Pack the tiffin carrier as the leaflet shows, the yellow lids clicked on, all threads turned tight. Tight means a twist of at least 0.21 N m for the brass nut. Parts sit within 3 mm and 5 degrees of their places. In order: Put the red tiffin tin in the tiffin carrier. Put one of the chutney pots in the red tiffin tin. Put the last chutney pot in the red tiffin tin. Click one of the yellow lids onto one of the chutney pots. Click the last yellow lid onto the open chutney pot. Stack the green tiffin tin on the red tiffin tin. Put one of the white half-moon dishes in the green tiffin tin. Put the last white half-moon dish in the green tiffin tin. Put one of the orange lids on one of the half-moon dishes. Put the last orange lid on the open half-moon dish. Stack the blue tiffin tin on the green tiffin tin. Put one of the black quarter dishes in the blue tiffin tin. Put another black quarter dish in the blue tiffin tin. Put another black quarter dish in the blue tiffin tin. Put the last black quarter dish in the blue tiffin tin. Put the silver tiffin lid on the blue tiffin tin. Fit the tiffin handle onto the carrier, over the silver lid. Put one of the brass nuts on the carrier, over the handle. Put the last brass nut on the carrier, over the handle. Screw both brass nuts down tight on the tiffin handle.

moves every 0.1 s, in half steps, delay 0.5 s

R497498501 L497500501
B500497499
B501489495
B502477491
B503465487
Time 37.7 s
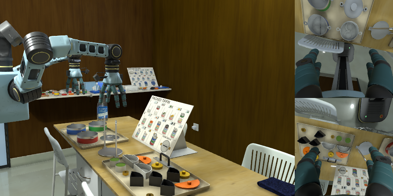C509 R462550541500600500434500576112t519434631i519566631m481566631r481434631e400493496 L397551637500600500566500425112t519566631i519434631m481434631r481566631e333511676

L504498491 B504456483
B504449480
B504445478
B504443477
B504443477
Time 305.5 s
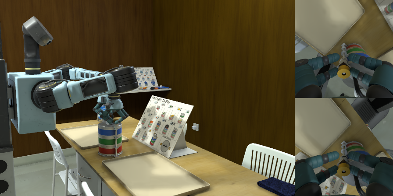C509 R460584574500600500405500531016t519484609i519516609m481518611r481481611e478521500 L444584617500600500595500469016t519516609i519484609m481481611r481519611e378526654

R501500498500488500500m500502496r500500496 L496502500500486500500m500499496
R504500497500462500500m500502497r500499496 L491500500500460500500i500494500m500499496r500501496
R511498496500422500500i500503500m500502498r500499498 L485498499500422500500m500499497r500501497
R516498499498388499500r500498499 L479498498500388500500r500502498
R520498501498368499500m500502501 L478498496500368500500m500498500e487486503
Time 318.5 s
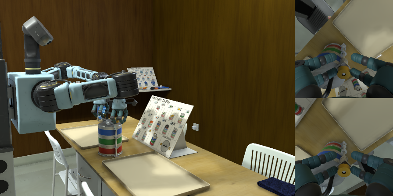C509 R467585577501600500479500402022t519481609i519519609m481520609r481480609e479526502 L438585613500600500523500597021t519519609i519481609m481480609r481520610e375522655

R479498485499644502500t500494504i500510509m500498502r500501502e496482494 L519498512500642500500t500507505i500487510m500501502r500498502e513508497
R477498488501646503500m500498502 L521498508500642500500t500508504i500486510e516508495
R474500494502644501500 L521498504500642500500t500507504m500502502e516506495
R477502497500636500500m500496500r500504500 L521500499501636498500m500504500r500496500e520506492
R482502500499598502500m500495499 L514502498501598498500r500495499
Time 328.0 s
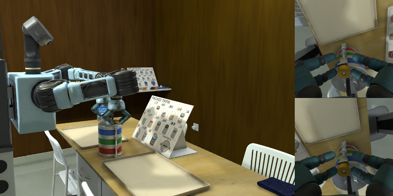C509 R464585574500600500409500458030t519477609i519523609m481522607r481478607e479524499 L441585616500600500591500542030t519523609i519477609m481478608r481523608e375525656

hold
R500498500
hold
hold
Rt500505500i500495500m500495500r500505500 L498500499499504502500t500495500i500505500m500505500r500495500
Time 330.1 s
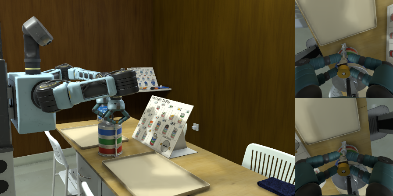C509 R462585574500600500400500497014t519484609i519515608m481519610r481480611e478523499 L443585617500600500600500502014t519516609i519485609m481481610r481519611e377526655

Rr500507496 Lm500507496r500494496
R499502497500494500500t500493500i500507500m500502498r500500497 L498502499500496500500t500507501i500493500m500500497r500501497
R501502498500486500500m500503497r500499496 L496500500500486500500t500507500m500499496r500502496
R505500498500460500500m500503497r500498496 L491500500500460500500m500498497r500502497
R513498497500422500500m500503498 L485498499501422498500m500498498r500502498
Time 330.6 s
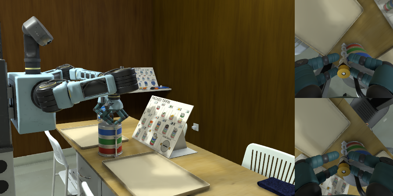C509 R460585574500600500405500531016t519484609i519516609m481518610r481481611e478522500 L444585616500600500595500469016t519516609i519484609m481481611r481519611e378526654

R516498499500388500500m500502500r500498499 L481498497500388500500t500501500m500498499r500502499
R520498501498370499500m500502501r500498501e502510501 L478498496500370500500m500498501r500502501
R520498505498362499500r500498502e501508507 L478500491500364500500
R519498512499360497500m500501501e501508507 L479500489502362501500
R515498514501360498500e501510512 L481498484500360500500m500499501
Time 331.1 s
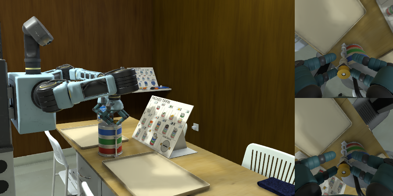C509 R462585574500600500400500504030t519477609i519523609m481522608r481479607e478523499 L443585617500600500600500496030t519523609i519477609m481479607r481521607e377526655

R512500517501362498500 L485498481500360500500r500500501
R506500514500386500500 L489498481500384500500e502486496
R503500508500428500500 L493500487499426502500e504490496
R501498503500466500500
hold
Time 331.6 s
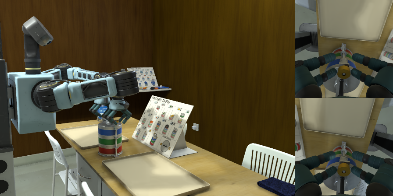C509 R465585575500600500434500425030t519477609i519523609m481523609r481477609e479525500 L439585615500600500567500574030t519523609i519477609m481477608r481523608e375524656

hold
hold
Rt500505500i500495500m500495500r500505500 L498498499500504500500t500495500i500505500m500505500r500495500
hold
R498500499500504500500t500505500i500495500m500495500r500505500 L498498499500506500500t500495500i500505500m500505500r500495500
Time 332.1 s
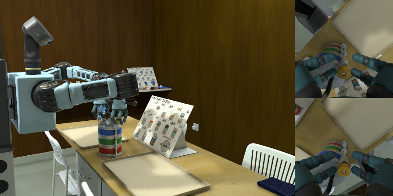C509 R467585577500600500480500402030t519477609i519523609m481523609r481477609e479526502 L438585613500600500520500598030t519523609i519477609m481477609r481523609e375522655

R497500496500512500500t500501500i500499500m500499500r500501500 L499500502500514500500t500499499i500503498m500502499r500497498
R496500491500550500500t500504497i500493496m500493496r500507496 L504500506500550500500t500493495i500511492m500512492r500488491
R492500485500592500500t500510492i500485488m500484488r500516488 L507500513500592500500t500488490i500519484m500520483r500480483
R487500482500624500500t500514488i500480482m500478481r500522481 L511498514501624498500t500487489i500519482m500523479r500477479
R482498482500638500500t500509493i500486489m500480483r500520484e499486488 L514498516501638498500t500492493i500510493m500520483r500480483
R479498485500644500500t500494504i500511509m500498502r500502502e497482492 L519498512501642498500t500507504i500487510m500502502r500499502
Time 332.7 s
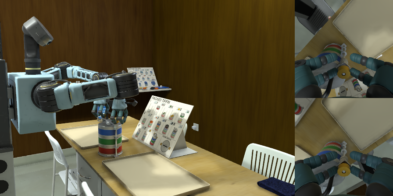C509 R467585577500600500478500402020t519482609i519518609m481520609r481480609e479526502 L438585613500600500523500597020t519518609i519482609m481481609r481520610e375522655

R477498488500644500500 L521496508500642500500r500498502
R475500492500644500500m500497501 L521498502500642500500e520504492
R477502497500636500500r500504500 L521500499500636500500m500504500
R483502498500598500500i500502501m500496499r500505499 L514502498500598500500m500505499r500496499
R489502499500554500500m500495499r500506498 L507502499501554498500m500506498r500495498
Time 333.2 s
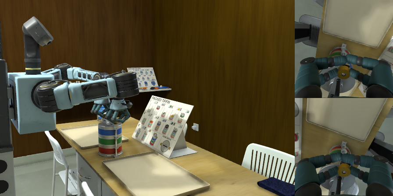C509 R465585575500600500420500440000t519491605i519503599m481518608r481482608e479524499 L440585616500600500581500559000t519509605i519497599m481482608r481517608e375525656

Rm500495498
Rm500494498r500507497 Lm500506497r500494497
Rm500494497 Lm500507497
R499502497500500500500r500508496 Lm500507496r500493497
Rm500494497 Lr500493496
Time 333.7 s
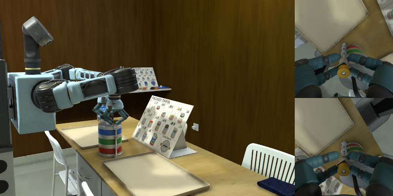C509 R461585574501600500403500526016t519484609i519516609m481519611r481481611e478522500 L444585617499600500596500474016t519516609i519484609m481481611r481519611e378526654

Rm500493496r500508495 Lm500508496
R499502497500496500500t500493500i500507500m500501497r500501496 L498500499500494500500t500507500i500493500m500500496r500500496
R501502498500488500500m500502497r500500496 L496500500500484500500m500499496r500501496
R505500498500462500500i500506500m500502497r500499496 L491500500500458500500m500499496r500502496
R513498497500422500500m500502498 L485498499500420500500m500499498r500502498
R516496499500388500500m500502499r500499498 L479498496500388500500m500499499
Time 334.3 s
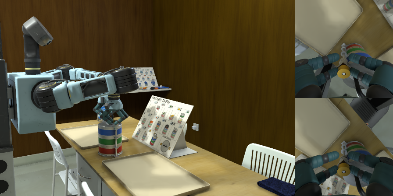C509 R460585574500600500405500531017t519483609i519516609m481518610r481481611e478522500 L444585617500600500595500469017t519517609i519484609m481482610r481519610e378526654

R519498503500368500500m500502500r500499500 L478498496500370500500m500498500r500502501
R520498505498362499500m500502500r500498500 L478498491500364500500r500502502e490486502
R518500509499360497500m500501501r500499501 L479500487500362500500m500498501
R515498514501360498500m500501502r500498502 L481498484499362502500m500499502
R512500517501360498500 L483498480499362502500
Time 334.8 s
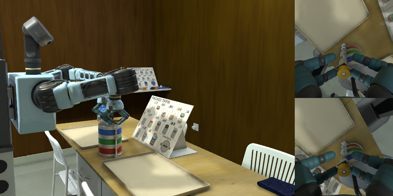C509 R462585574500600500400500496030t519477609i519523609m481522607r481479607e478523499 L442585617500600500600500506030t519523609i519477609m481479607r481521607e376526655

R508498515500384500500e498504517 L488498483499384502500
R504500509500426500500 L492500489500426500500
L496500494
hold
R498498499501498498500
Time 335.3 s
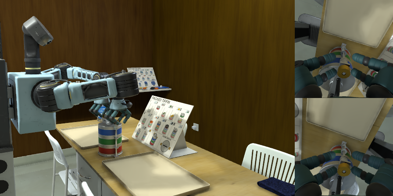C509 R466585576500600500449500414030t519477609i519523609m481523609r481477608e479526501 L439585614500600500551500586030t519523609i519477609m481477609r481523609e374524656

hold
Rt500505500i500495500m500495500r500504501 Lt500495500i500505500m500505500r500495500
L498498499500502500500
Rt500505500i500495500m500495500r500505500 L498498499500504500500t500495500i500505500m500505500
R499498497500502500500t500501500i500499500m500499500r500501500 L500498500500506500500t500500499i500501500m500501500r500499500
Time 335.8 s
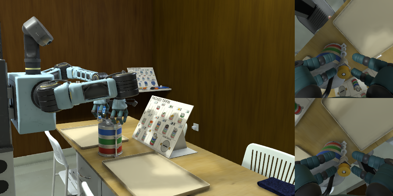C509 R467585577500600500479500402030t519477609i519523609m481524609r481477609e479526502 L438585613500600500521500598030t519523609i519477609m481477609r481523609e375523655

R497500496500510500500t500504497i500493496m500492495r500507495 L499500502500514500500t500496497i500507495m500508495r500492495
R496500491500550500500t500510492i500485489m500484488r500516488 L503500508500550500500t500490493i500515488m500517488r500483488e504498497
R492500485500592500500t500513488i500480482m500478480r500522481 L505500512500592500500t500485488i500521480m500523478r500477479
R487498482502626501500t500509493i500487489m500480483r500519484 L511498514500624500500i500516485m500523478
R482498482502638501500t500494504i500511509m500498501r500502501 L515498514500636500500t500506504i500489509m500502501r500499502
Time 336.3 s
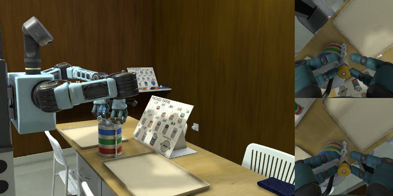C509 R467585577500600500479500402020t519482609i519518609m481520610r481480609e479526502 L438585613500600500523500597020t519518608i519482609m481481609r481520609e375523655

R479498485502644501500r500502502 L519498512501642498500r500498502
R477498488500644500500i500512509m500497501e497482496 L521498508501642498500
R476500495499644502500m500496500r500504500 L521500504501644498500m500504500
R477502497499638502500r500505499 L520502501500636500500m500505499r500496499
R482502500499600502500m500495499r500506499 L514502498500598500500
